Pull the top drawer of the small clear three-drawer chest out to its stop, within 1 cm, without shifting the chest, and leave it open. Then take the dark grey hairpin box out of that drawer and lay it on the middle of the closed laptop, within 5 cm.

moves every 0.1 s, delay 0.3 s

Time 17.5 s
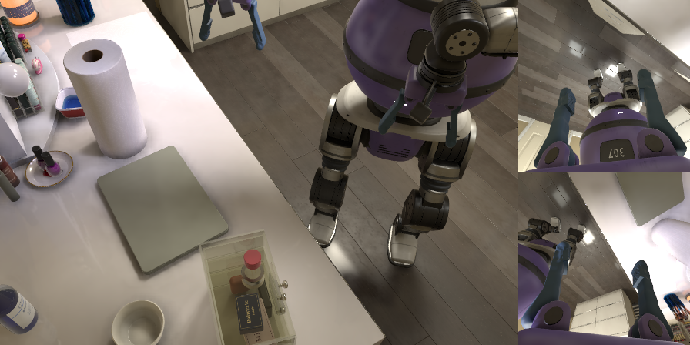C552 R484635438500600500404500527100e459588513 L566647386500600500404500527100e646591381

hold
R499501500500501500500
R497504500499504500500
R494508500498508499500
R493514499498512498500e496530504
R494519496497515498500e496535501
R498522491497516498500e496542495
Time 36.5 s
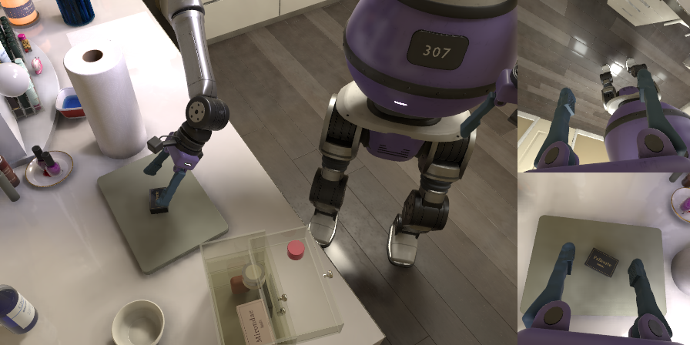C552 R438702398441574467459507591087e458622486 L602647383500600500404500527100e682592381

hold
hold
hold
hold
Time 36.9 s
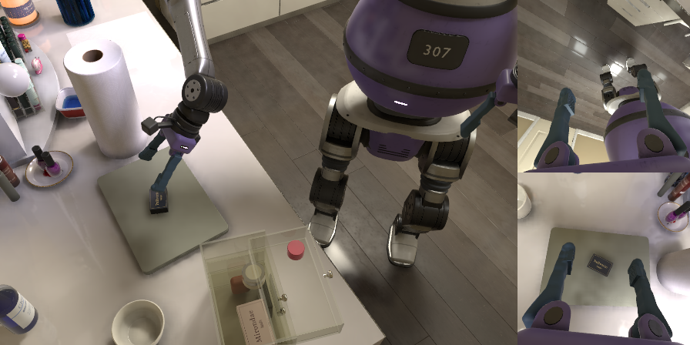C552 R438690398441574467459507591087e456617488 L602647383500600500404500527100e682592381

hold
hold
hold
hold
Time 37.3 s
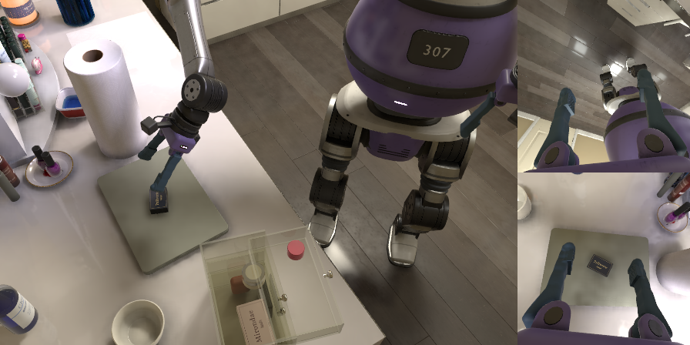C552 R438690398441574467459507591087e456617488 L602647383500600500404500527100e682592381

hold
hold
hold
hold
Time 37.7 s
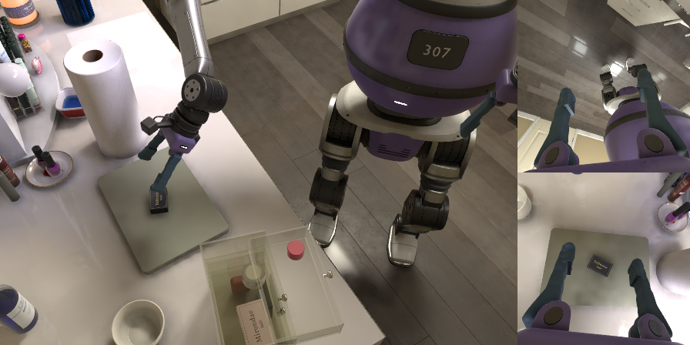C552 R438690398441574467459507591087e457617488 L602647383500600500404500527100e682592381

done
